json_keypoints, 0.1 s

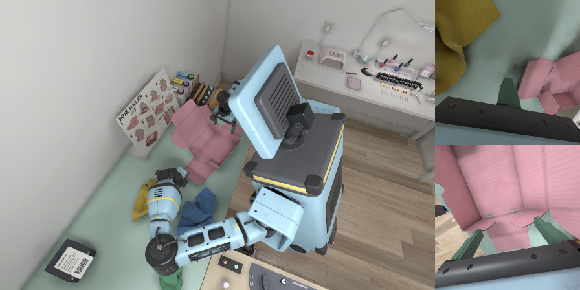R 459 -187 91, -7 0 -100, 99 -7 -7, 110. L 463 187 33, -3 -41 -91, -3 -91 41, 0. Base. Camera 145 529 1037, 24 -51 -82, -85 -52 8
{"right": {"points": [467.7, -187.3, 211.1, 394.6, -182.2, 96.0, 523.9, -191.6, 86.8]}, "left": {"points": [466.4, 236.9, 142.7, 462.9, 178.3, 37.6, 463.6, 196.5, 29.3]}, "base": [0.0, 0.0, 0.000]}

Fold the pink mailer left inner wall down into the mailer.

{"right": {"points": [450.4, -186.3, 206.6, 377.4, -181.2, 91.5, 506.6, -190.6, 82.3]}, "left": {"points": [466.5, 236.6, 142.6, 463.1, 177.9, 37.5, 463.8, 196.4, 29.1]}, "base": [0.0, -0.2, 0.000]}
